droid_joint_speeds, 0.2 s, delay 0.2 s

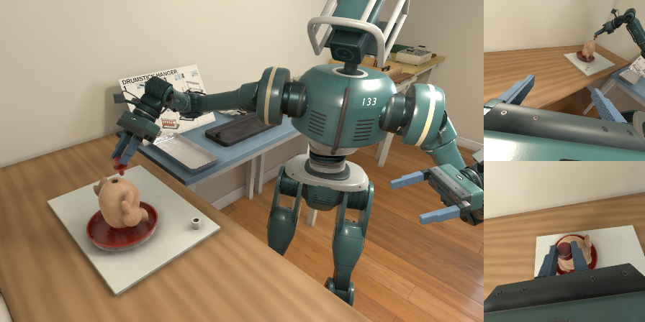R joints -32 67 57 119 -120 81 29, 401 -546 253, 65 -27 -71, -38 -92 0, 26. L joints 11 39 14 134 -82 78 -25, 370 164 274, 35 -88 -33, -93 -37 -1, 110. Torso joints 435. Base. Camera 998 -54 693, -82 -22 -52, -28 96 4

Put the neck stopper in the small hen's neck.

[0.00, 0.04, -0.08, -0.11, -0.01, -0.11, -0.03, 1.00, 0.00, 0.00, 0.00, 0.00, 0.00, 0.00, 0.00, 0.00, 0.000, 0.000, 0.000, 0.00]
